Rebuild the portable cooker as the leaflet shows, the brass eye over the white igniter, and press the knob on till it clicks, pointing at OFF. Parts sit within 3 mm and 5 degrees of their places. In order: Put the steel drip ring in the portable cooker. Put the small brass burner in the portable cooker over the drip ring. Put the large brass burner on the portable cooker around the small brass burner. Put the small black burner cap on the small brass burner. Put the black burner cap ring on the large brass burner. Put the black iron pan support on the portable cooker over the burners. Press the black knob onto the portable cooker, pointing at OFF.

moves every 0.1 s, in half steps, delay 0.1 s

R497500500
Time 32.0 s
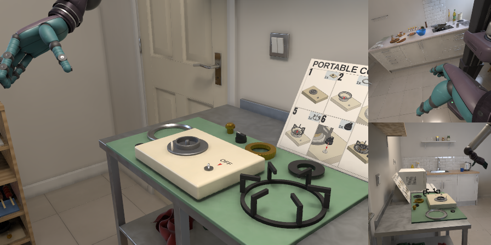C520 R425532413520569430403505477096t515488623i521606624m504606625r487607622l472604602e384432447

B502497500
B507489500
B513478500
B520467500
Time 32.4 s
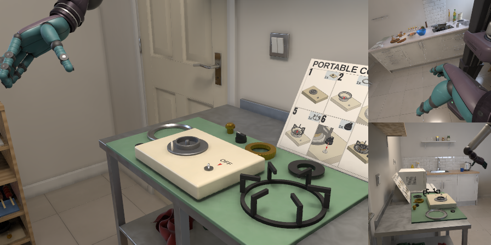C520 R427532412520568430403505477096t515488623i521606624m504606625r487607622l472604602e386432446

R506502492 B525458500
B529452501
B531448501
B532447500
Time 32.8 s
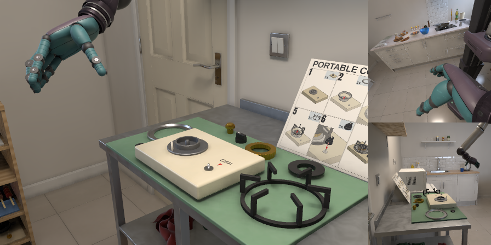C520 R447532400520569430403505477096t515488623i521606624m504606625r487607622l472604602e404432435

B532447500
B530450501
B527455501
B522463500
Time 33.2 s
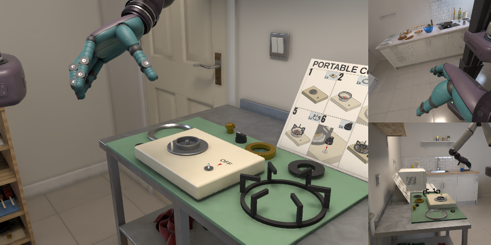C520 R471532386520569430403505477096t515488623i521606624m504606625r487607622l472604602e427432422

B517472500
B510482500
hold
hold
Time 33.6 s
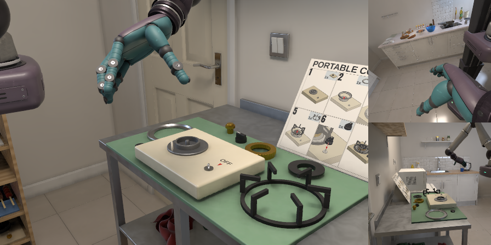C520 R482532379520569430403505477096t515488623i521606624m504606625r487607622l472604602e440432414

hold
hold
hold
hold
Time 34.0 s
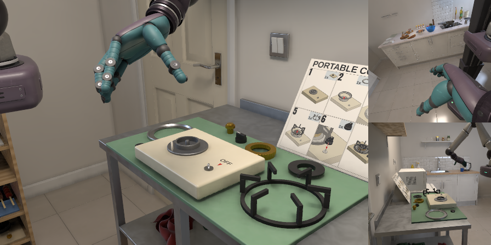C520 R481532380520569430403505477096t515488623i521606624m504606625r487607622l472604602e440432414

hold
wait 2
R497502503501500498500
R498508509502504494500
R497520521506508487500
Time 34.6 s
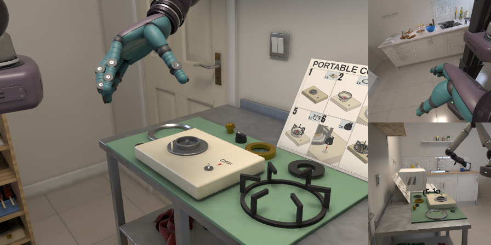C520 R481532380520569430403505477096t515488623i521606624m504606625r487607622l472604602e440432414

R497532534510512479500
R498542548512518474500e504500514
R496550563517524467500e506500518
R495558577521532463500e506500521
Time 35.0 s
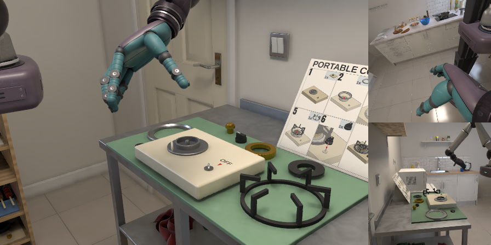C520 R481537385523570432403517484096t515488623i521606624m504606625r487607622l472604602e441433414

R493564591524542457500e506500521
R491568606526552454500e506502524
R490568620527562452500e508502525
R489566633530572452500e506500526
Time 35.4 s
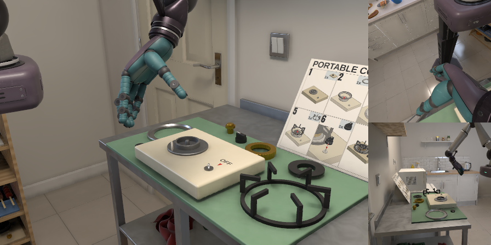C520 R481549402525572435410542512096t515488623i521606624m504606625r487607622l472604602e442433419

R489564643533582455500e507500529
R491558650535592456500e505502531
R492552654535602459500e504502532
R497542655537610463500e504502532
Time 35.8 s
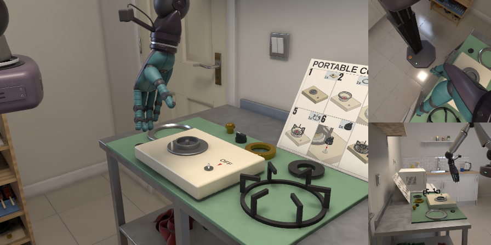C520 R479561427516577439443558559096t515488623i521606624m504606625r488607622l472604602e444433425

R500534650539618470500e504502532
R510524643539622476500
R517516631539626478500
R525508616540628481500
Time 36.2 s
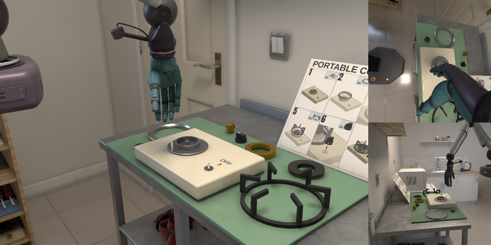C520 R478569455493588454511547588096t515488623i521606624m504606625r487607622l472604602e445434431

R529504598540628484500
R536498578539626486500
R538494557537622487500
R540490537536616486500e497502534
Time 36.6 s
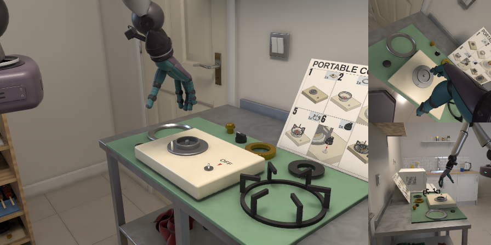C520 R483570476479597490577523559096t515488623i521606624m504606625r487607622l472604602e445434438

R537488516534608485500e496504533
R534484500531600485500e494502532
R529484488530592483500e495502530
R524482478526582482500e495502527
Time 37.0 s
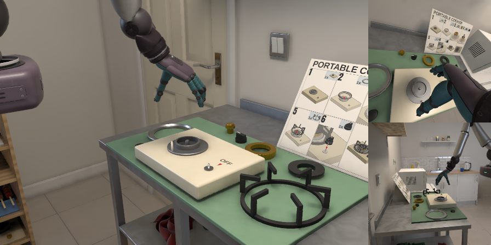C520 R491568482492597522600509498096t515488623i521606624m504606625r487607622l472604602e444435444

R519484472523572483500e496504526
R513484469519562484500e495504522
R509486471515552486500e496504520
R504488474510540488500e497502516
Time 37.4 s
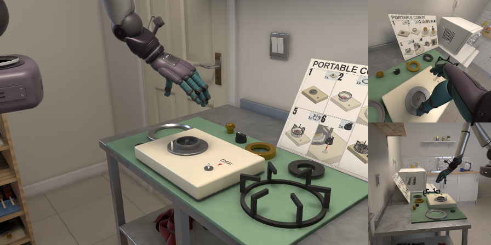C520 R496565478516592535588503452096t515488623i521606624m504606625r487607622l472604602e443435448

R501490480508528491500e498502512
R500494484505518494500e499502507
hold
R500498494501504498500
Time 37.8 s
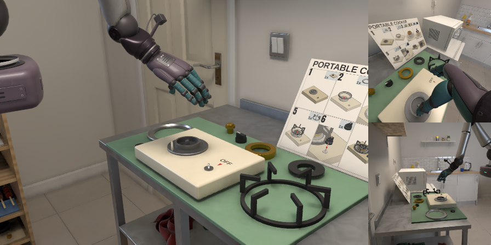C520 R497563475530589535576501435096t515488623i521606624m504606625r487607622l472604602e442435451

hold
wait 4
R497498497
hold
hold
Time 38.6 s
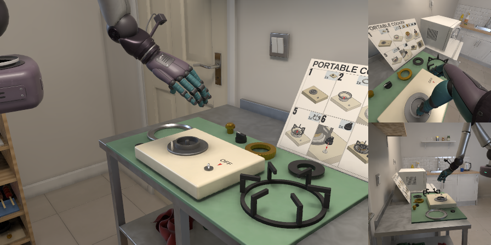C520 R497563474531588535575500434096t515488623i521606624m504606625r487607622l472604602e442435451

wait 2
Ri498500500m500487500r500495501
Ri496500500m500461491r500472499l501485506
Ri495500500m501444468r501440477l505454502
Rm502454454r502441452l507437478
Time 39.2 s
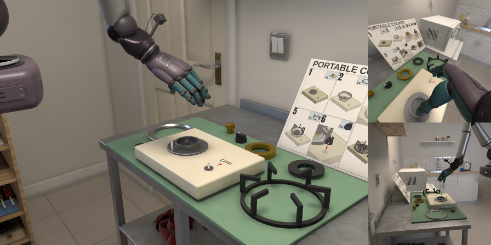C520 R497563474531588535575500434095t515488623i519606624m504590624r487597623l472601604e442435451

Ri498500500m502477460r505466448l506453454
Rm501494479l504481457
Rl500500479
Rr500501497l500502495
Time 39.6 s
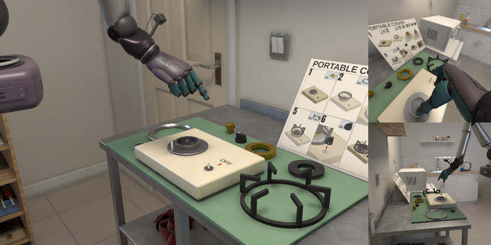C520 R497563474531588535575500434072t515488623i516605624m506544576r490540569l479538567e442435451

R499502504500498500500t500509501i500491501l501501498
R500508521497494500500t500512501i500489501l501500498
R501518543496488502500t500513501i500487500
R502526565493482505500t500510497i499487491
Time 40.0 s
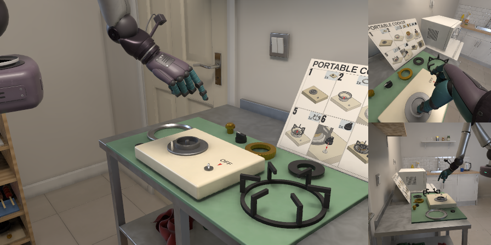C520 R497563476530589535576500435060t515495624i516597625m506544575r490540566l479539560e443436452

R502534584492478506500t500511490i500486484
R503542598491472508500t501513483i501488484
R504548609489468507500t501509486i502490491
R505552615486466507500t501510491i501496497
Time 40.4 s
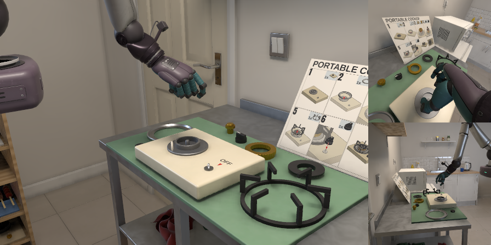C520 R498570490522591534584500446035t516511615i516579610m506544575r490540566l479539560e446441459

R503554613485464505500t499504497i500496500
R505556612485462505500t500503499i500498500
R504556606485460505500
R504556600483458504500t501506499i501494498m500500498r500500498l500500498
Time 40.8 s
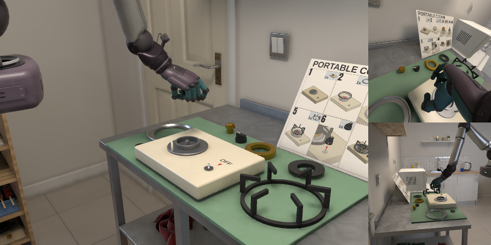C520 R499580511511595529594500466025t516519607i516573608m506544575r490540566l479539560e450452471

R503556592483458504500t500500499i500499500m500500499r500500499l500500499
R502554584483460501500t500504499i501496499m500500498r500500498l500500499
R503552576483460501500t500499500i500503501m500500501r500500501l500500501
R502552565483460499500
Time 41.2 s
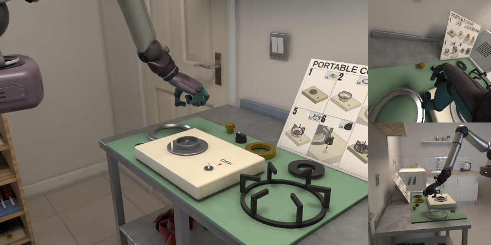C520 R499591529502598520600500491020t517521606i517570607m506544573r490540565l479539559e451463480

R500552558483458499500i499503501
R501550548483460496500
R500546540484462497500
R499540528485466495500
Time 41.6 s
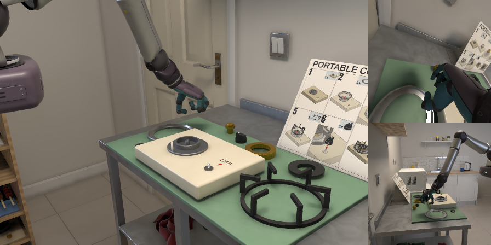C520 R500601540498600508599500517022t517521606i517572608m506544574r490540566l479539560e452474487

R500538518490472497500
R500540513494482498500
R499536507
R500522503
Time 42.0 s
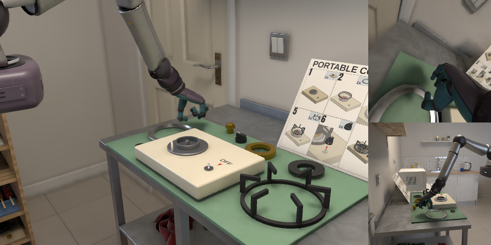C520 R500609544499600500594500535022t517521606i517572608m506544574r490540566l479539560e453482490

hold
R500500497
hold
hold
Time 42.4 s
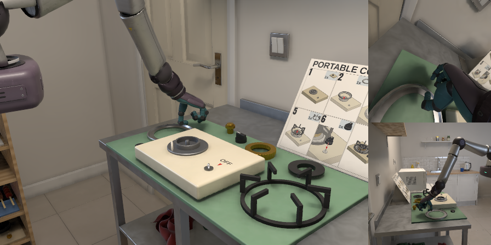C520 R500612545500600500594500535022t517521606i517572608m506544574r490540566l479539560e453485491

R497500497
R495502496
R492506494
R491508492
R491508492
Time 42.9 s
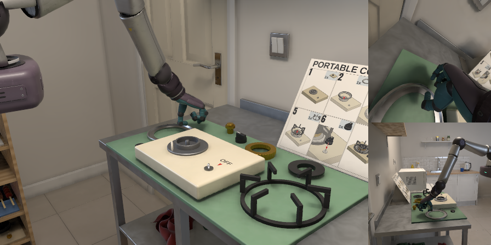C520 R499612545500600500593500536022t517521606i517572608m506544574r490540566l479539560e453485491

R491508492
R492508494
R494510495
R498510496
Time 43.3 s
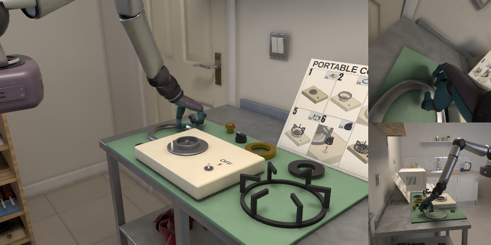C520 R498614544500600500594500535022t517521606i517572608m506544574r490540566l479539560e453486491

R498512496
R498512496
R498512496
R500508497
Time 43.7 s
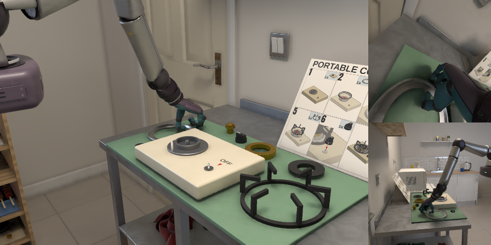C520 R498617543499600500594500535022t517521606i517572608m506544574r490540566l479539560e453488492

hold
R498500499
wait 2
R500500497
R500502497
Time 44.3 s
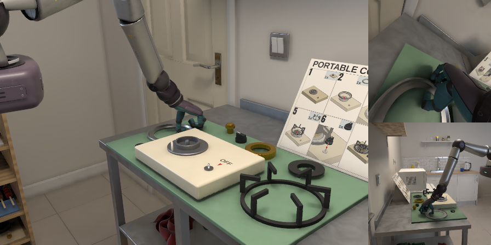C520 R498618544500600500594500535022t517521606i517572608m506544574r490540566l479539560e453489492

hold
R498504496i500501500
R498506496498498499500
Ri500502500
R497498497500500500500
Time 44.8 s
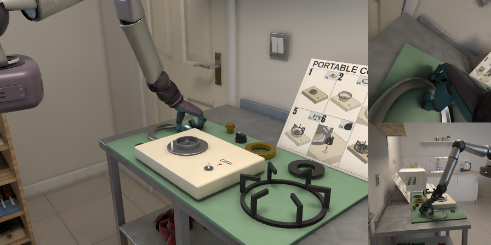C520 R498618544500600500593500536021t517521606i517572607m506544574r490540566l479539560e453490492

Ri500502501
hold
R500498497
Ri499501501
Ri499501502
Rt500505500i500496501
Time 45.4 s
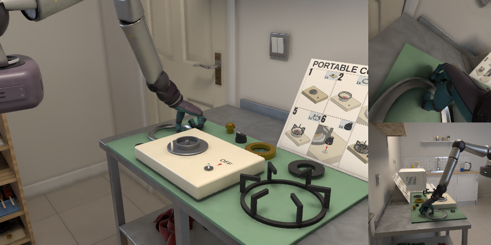C520 R498618544500600500593500536022t517521606i517573607m506544574r490540566l479539560e453490492

R498500496
R498502496i500495500
Ri500495500
Rt500501500i500495500
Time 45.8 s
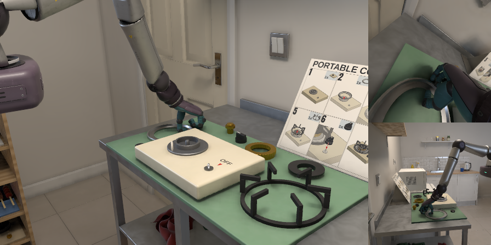C520 R498618544500600500593500536015t517526606i517568608m506544574r490540566l479539560e453489492

Rt500498500i501495500
Rt500496500i501495500
Ri501496500
Ri500496501
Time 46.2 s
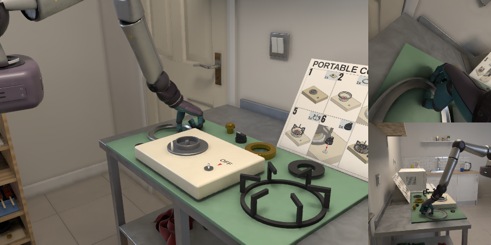C520 R498618544500600500593500536014t517524606i518563607m506544574r490540566l479539560e453490492

Rt500503500i500499500
Rt500506499i500498499m500500497r500500498l500500498
Rt501508498i501496497r500500497
Rt501507498i501495497m500500497l501500497
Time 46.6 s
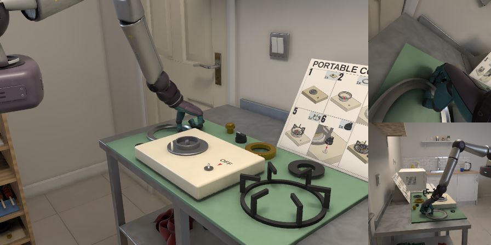C520 R498618544500600500593500536011t517526606i518561607m506544573r490540565l479539559e453490492

Rt501507498i501492497m500500497r500500497
Rm500500497r500500497l501501497
Rm500500497
R500498497500500497500m500500497r499500497l500500498
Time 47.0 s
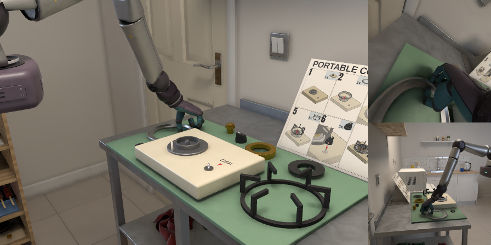C520 R498618544500600500593500536010t517529607i518562608m506544569r491540561l479540555e453489492

R498490496502500494500m500500497l500500498
R498480496505500488500t500505497m500500497r500501497l500500498
R495468496507500482500
R493460496508500478500m500501498r500501498l500501498
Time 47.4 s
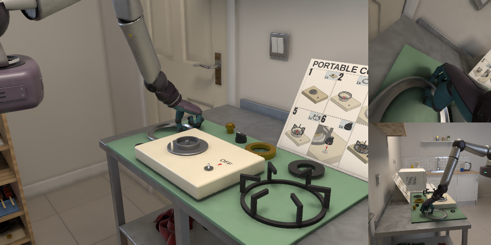C520 R498616543505600502593495536009t518529607i518562608m506544565r490541558l479540553e452488492

R491460495510500477500
R491460495510500477500
R491462495510500477500m500501499r500501499l500501499
R490462494508500478500
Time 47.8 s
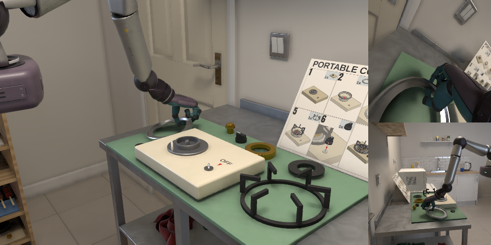C520 R497609543519598507591480535010t518529607i518562608m506545564r490541557l478541551e451484493

R487462494510500479500
R485462493511500478500
R482466490510500477500
R482466490510500477500
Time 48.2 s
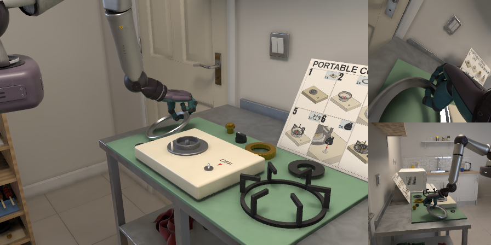C520 R495603543532594513587465534010t518529607i518562608m506545563r490542556l478542551e448481494

R482466490508500478500
R479468490508500478500
R478468489510500477500
R476470488510500477500
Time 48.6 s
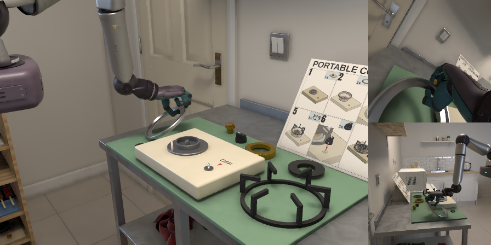C520 R492597541546587518581451531010t518529607i518562608m506545563r490542556l478542551e445481496

R475470489510500477500
R476470488508500478500
R476468488508500478500
R484462479507504482500
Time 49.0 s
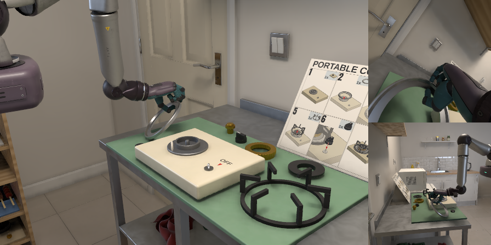C520 R488591540558579522573438529010t518529608i518562608m506545563r490542556l478542551e441482499

R494450461503510490500t498506496r499501500
R509442434501516496500
R520440409500522500500
R524446392500526500500
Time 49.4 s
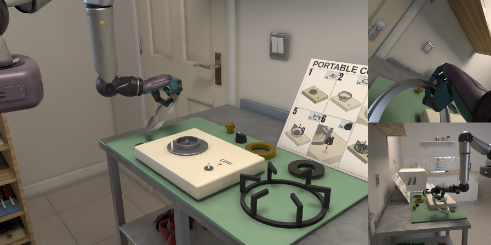C520 R488582532564574520571433522010t518529608i518562608m506545563r490543556l478542551e439477499

R526450383500530500500
R526458377500530500500
R527462376500532500500
R527472376500532500500
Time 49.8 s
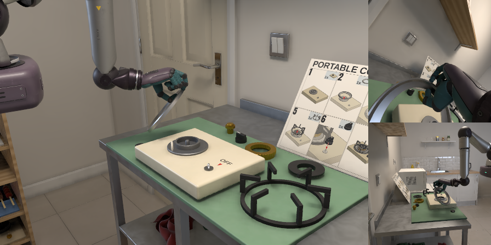C520 R493574511566574508574433509010t517529608i518562608m506545563r490543556l478542551e442468492

R527480376500532500500
R525494385500528500500
R521512402500524500500
R516528429500518503500
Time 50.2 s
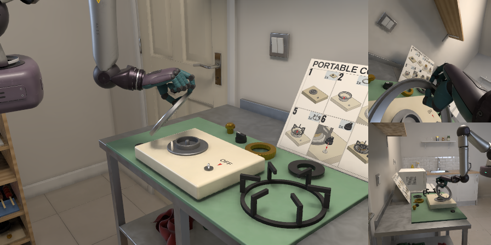C520 R498571489567574496574433495010t517529608i518562608m506545563r490543556l478542551e447464486

R514538459500510506500
R516538482501504511500
R521534491501502517500
R526528494503500521500
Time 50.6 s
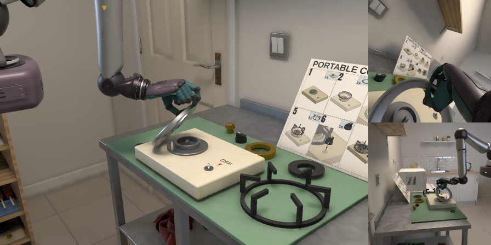C520 R501578482563577492576436491010t517529608i518562608m506545563r490543556l478542551e451468484

R526528494503500524500
R526528494502500525500
R525528495502500525500
R525530495503500524500
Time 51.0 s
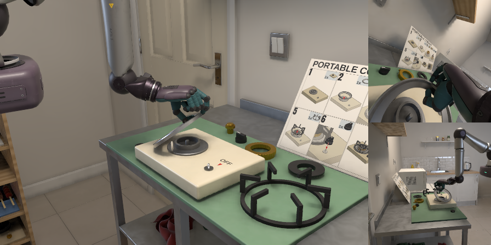C520 R505584481551586493585448489010t517529607i518562608m506545563r490543556l478542551e455467479

R524532494503500524500
R521532494503500524500
R520532496503500524500
R517534496503500524500
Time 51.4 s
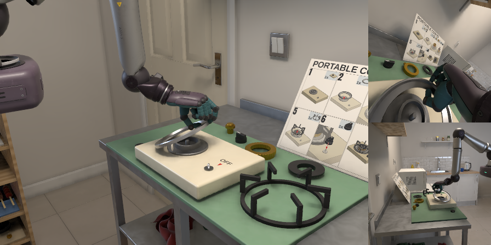C520 R509590480537593495592462488010t517529607i518562608m506545563r490543556l478542551e458466474

R517534496503500524500
R514532496502500523500
R511528496503500518500
R508520497502500513500
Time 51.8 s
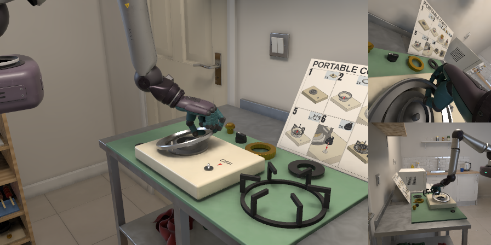C520 R511597480523597497596476488010t517529607i518563609m506545563r490543556l478542551e461467470

hold
R501502498500500503500
hold
hold
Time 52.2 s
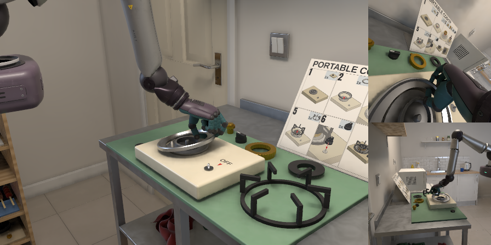C520 R512599480519598497597481488010t517529607i518563609m506545563r490543556l478542551e463467469

hold
R501504496506498502500t499504496
R504508493510498506500
R506514490514500512500t499504497i502492496
R508514491513500516500
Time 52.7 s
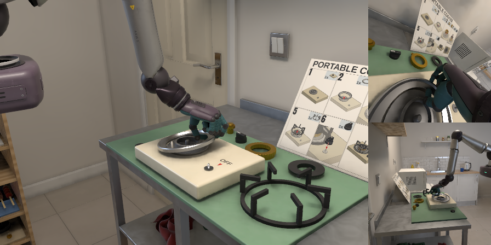C520 R513600480516599501598484488010t517529607i518563609m506545563r490543556l478542551e464468467

R505514494510500516500
R503510497505500515500t498503497
R501506498502500510500
R501504498
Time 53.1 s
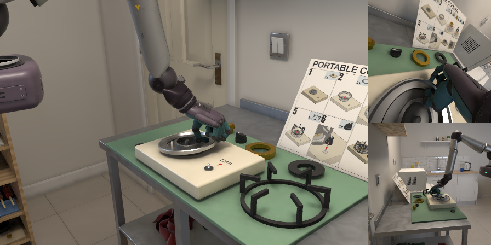C520 R513602479507600507599494487010t517529607i519562608m506545563r490543556l478542551e466468462

hold
hold
R498498499
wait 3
Rt499503498i501494497
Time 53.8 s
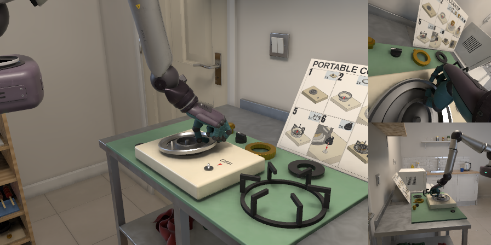C520 R513602479506600507599495487010t517529607i519562608m506545563r490543556l478542551e466467462

R500502497t499501499i500497499
R500504497t500499500i500501500
Rt500497500i500503500
Rt500495500i500505500
